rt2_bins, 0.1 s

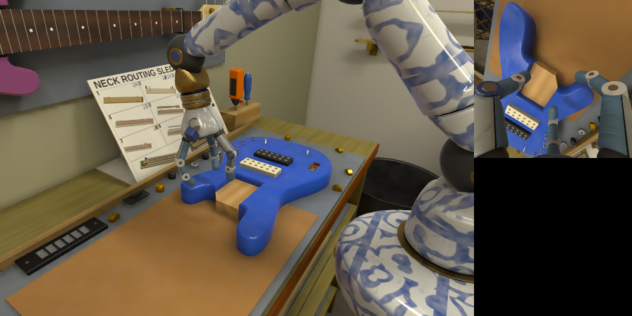R 512 82 114, -24 -1 -97, 97 -1 -24, 80, tips 0 -48 146, 41 24 146, -41 24 146. Base. Camera 139 558 459, 49 -75 -45, -83 -56 3

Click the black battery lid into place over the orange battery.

0 148 138 127 128 121 126 110 128 128 128 128 128 128 128 128 128 128 128 128
